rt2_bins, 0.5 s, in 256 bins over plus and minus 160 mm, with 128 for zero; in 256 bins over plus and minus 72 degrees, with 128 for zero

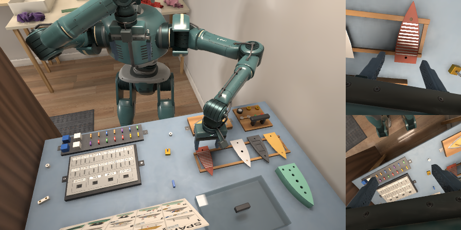R 286 38 339, 0 0 -100, 0 100 0, 110. L 481 325 62, -1 0 -100, 13 -99 0, 72. Base. Camera 931 204 743, -67 -2 -74, -3 100 0

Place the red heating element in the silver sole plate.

0 128 128 128 128 128 128 0 139 124 124 128 128 139 88 128 128 128
